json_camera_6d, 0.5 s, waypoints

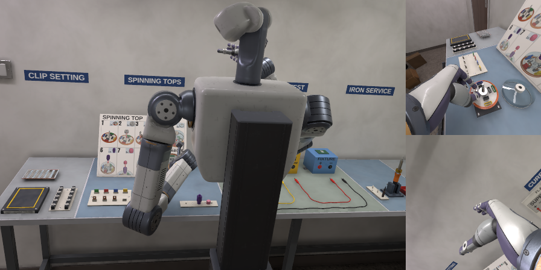R 94 -362 1445, -90 -31 29, 40 -37 84, 96, tips 15 -12 123, 21 106 124, 4 106 125, -13 107 122, -28 104 102. L -199 209 1440, -19 65 74, 98 4 21, 3, tips 15 -33 124, 16 -59 126, 7 -43 73, -10 -40 64, -22 -39 58. Base. Camera 1594, 8 -93 -35
{"right": {"position": [0.094, -0.362, 1.445], "rotation": [0.150, -0.876, -0.459, 0.400, -0.370, 0.838], "gripper": 0.096, "thumb": [0.015, -0.012, 0.123], "index": [0.021, 0.106, 0.124], "middle": [0.004, 0.106, 0.125], "ring": [-0.013, 0.107, 0.122], "little": [-0.028, 0.104, 0.102]}, "left": {"position": [-0.199, 0.209, 1.440], "rotation": [-0.104, -0.761, 0.641, 0.977, 0.042, 0.208], "gripper": 0.003, "thumb": [0.015, -0.033, 0.124], "index": [0.016, -0.059, 0.126], "middle": [0.007, -0.043, 0.073], "ring": [-0.010, -0.040, 0.064], "little": [-0.022, -0.039, 0.058]}, "base": [0.000, 0.000, 0.000]}

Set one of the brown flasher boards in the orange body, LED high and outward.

{"right": {"position": [0.094, -0.362, 1.445], "rotation": [0.150, -0.876, -0.459, 0.400, -0.370, 0.838], "gripper": 0.096, "thumb": [0.015, -0.012, 0.123], "index": [0.021, 0.106, 0.124], "middle": [0.004, 0.106, 0.125], "ring": [-0.013, 0.107, 0.122], "little": [-0.028, 0.104, 0.102]}, "left": {"position": [-0.199, 0.214, 1.443], "rotation": [-0.113, -0.752, 0.649, 0.976, 0.039, 0.216], "gripper": 0.000, "thumb": [0.015, -0.036, 0.125], "index": [0.016, -0.057, 0.125], "middle": [0.007, -0.044, 0.073], "ring": [-0.010, -0.040, 0.064], "little": [-0.021, -0.039, 0.058]}, "base": [0.000, 0.000, 0.001]}
